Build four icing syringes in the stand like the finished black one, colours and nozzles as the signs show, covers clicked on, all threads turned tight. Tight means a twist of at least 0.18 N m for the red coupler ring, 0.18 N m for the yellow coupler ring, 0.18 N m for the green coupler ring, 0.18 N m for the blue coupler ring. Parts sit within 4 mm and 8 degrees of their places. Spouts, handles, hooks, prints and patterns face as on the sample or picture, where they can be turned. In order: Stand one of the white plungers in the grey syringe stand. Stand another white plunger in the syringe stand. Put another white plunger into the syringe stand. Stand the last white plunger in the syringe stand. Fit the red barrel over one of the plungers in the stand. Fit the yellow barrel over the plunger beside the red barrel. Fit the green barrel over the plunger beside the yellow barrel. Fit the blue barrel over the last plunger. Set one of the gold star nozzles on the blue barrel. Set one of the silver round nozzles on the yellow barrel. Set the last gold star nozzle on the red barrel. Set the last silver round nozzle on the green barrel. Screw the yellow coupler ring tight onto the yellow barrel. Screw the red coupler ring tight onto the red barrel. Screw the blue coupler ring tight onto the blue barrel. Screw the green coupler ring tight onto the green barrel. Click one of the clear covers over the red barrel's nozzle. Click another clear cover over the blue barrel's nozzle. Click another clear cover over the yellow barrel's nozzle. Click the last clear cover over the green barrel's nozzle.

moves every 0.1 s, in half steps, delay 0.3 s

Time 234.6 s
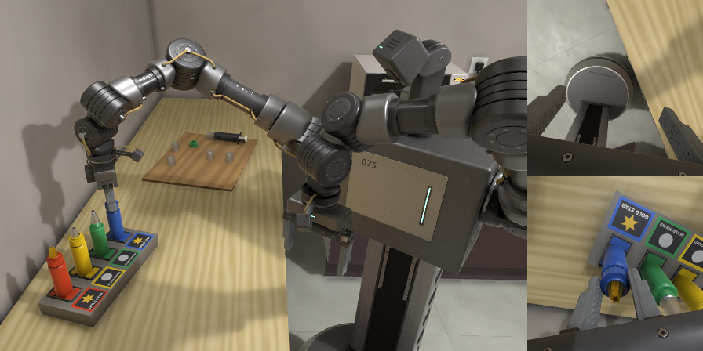C530 R404650477500600500535500406032e451568516 L527634407500600500421500562110e583545380

hold
hold
hold
R500500500500500500511
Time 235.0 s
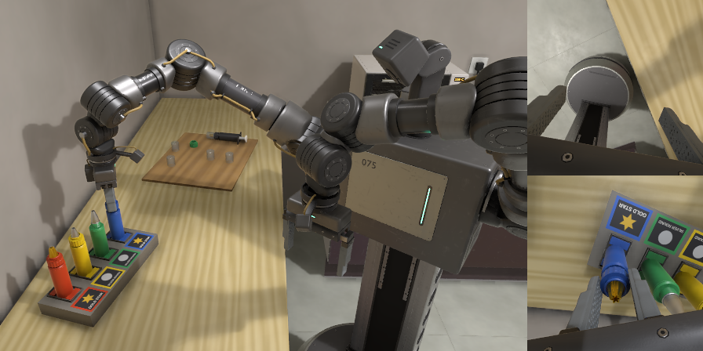C530 R404650477500600500532500405032e451568517 L527634407500600500421500562110e583545380

hold
hold
hold
R500500500
hold
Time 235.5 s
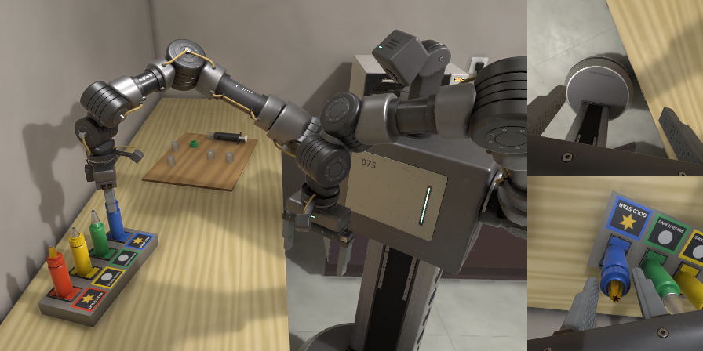C530 R404651477500600500532500405043e451568517 L527634407500600500421500562110e583545380

hold
R500500500500456500500e507486495
R500502500500412500500
R500502500500392500500
R500500500499390502500
R500500500499390502500
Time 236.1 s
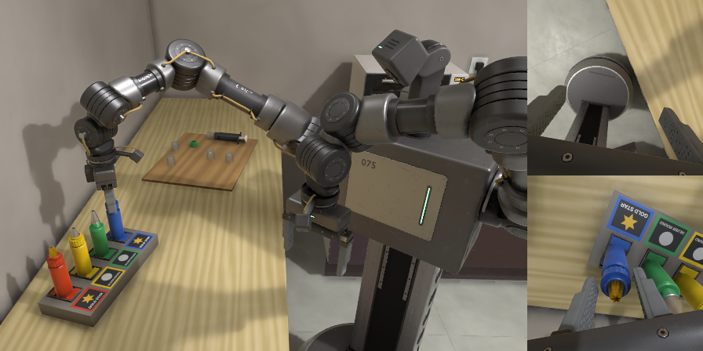C530 R404651477500600500542500409043e451568516 L527634407500600500421500562110e583545380

R502498501500388500500
R502500501500390500500
R501500498500390500500
R500500500499390502500
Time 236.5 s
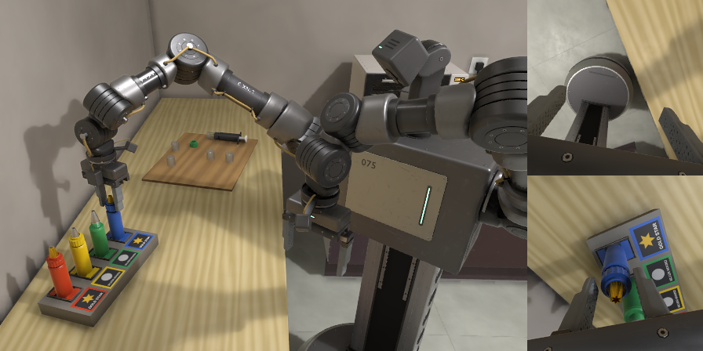C530 R404651477500600499594500466043e453563514 L527634407500600500421500562110e583545380

R500498500499390502500
R502498501500390500500
R502500501500390500500
R500500500500390500500e503496495
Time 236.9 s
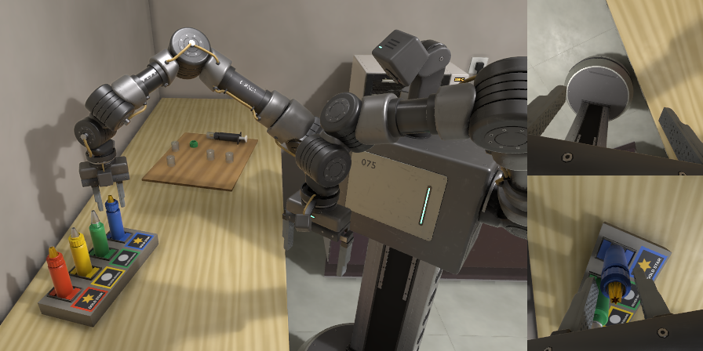C530 R404651477500600500590500544043e455559511 L527634407500600500421500562110e583545380

R500498500499390502500e497504505
R500500500499390502500
R500500500499390502500e501498498
R501498498500390500500e498504504
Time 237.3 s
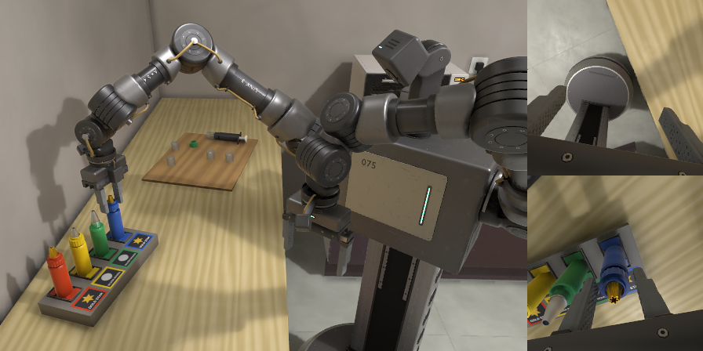C530 R404651477500600500532500595043e457556508 L527634407500600500421500562110e583545380

R500500500500390500500
R500500500500390500500e501498498
R500500500499390502500e497502505
R502500501499390502500e498502504
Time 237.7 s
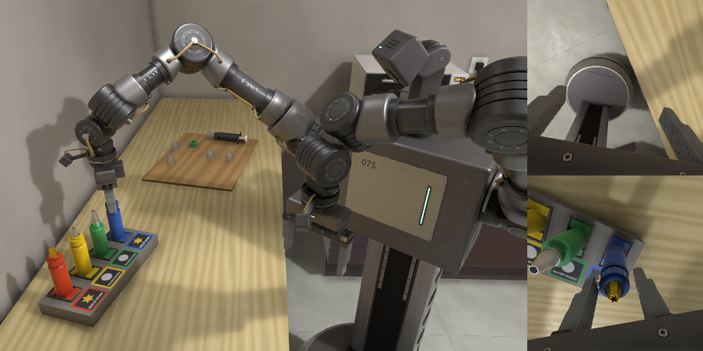C530 R404651477500600500454500589043e457557509 L527634407500600500421500562110e583545380

R500500500500388500500e501500498
R501498498500388500500e500502500
R501498498500396500500
R500500500500432500500
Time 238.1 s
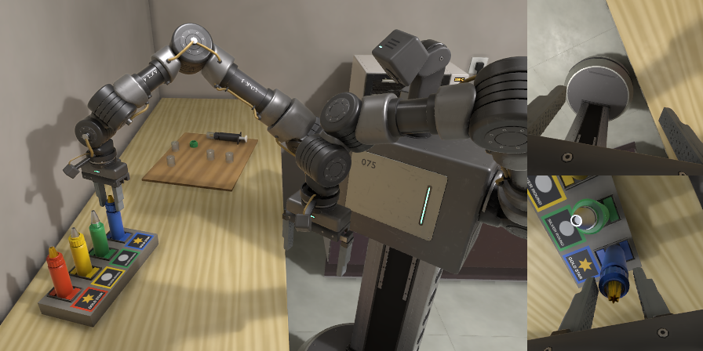C530 R404651477500600499405500531043e457556509 L527634407500600500421500562110e583545380

R502500501500474500500
hold
R500500500500500500460
R500500500500500500460
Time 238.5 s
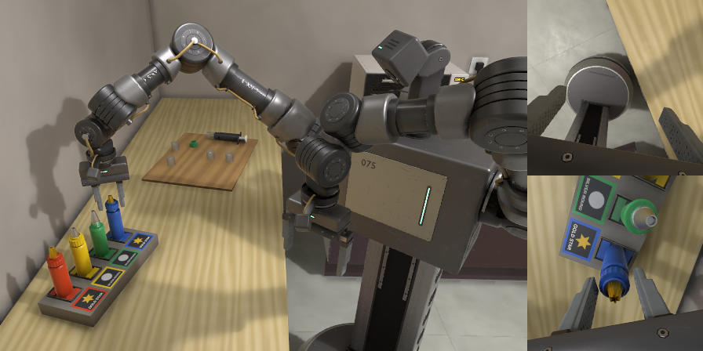C530 R404651477500600500407500464043e458556507 L527634407500600500421500562110e583545381

R500498500500500500463
hold
hold
hold
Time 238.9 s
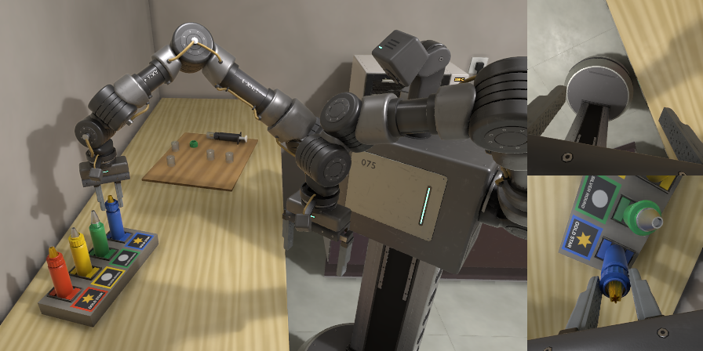C530 R404651477500600500408500462032e458556507 L527634407500600500421500562110e583545381

hold
R500500500500546500500
R500500500500590500500
R500500500500610500500
R500500500500610500500e485524524
R500500500500610500500
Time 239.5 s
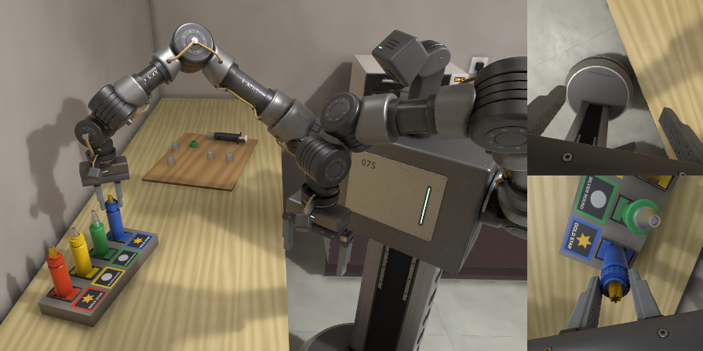C530 R404651477500600500404500472032e457556508 L527634407500600500421500562110e583545380

R500500500500610500500
R500500500500610500500
R500500500500610500500
R500500500500610500500
